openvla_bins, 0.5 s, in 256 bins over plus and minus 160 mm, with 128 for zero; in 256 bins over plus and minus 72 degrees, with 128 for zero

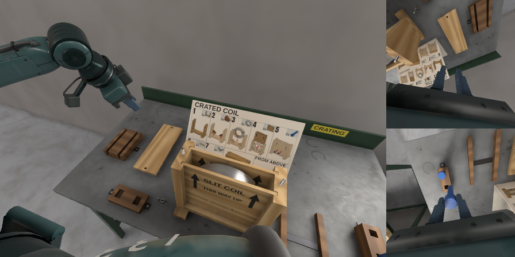R 542 207 421, 0 72 69, -95 -21 22, 28. L -172 -74 509, 23 35 91, -53 -74 42, 24. Base. Head 19 43. Camera 680, 0 -72 -69

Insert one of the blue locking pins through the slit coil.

128 128 128 128 128 128 0 128 128 128 128 128 128 55 40 101 144 128 128
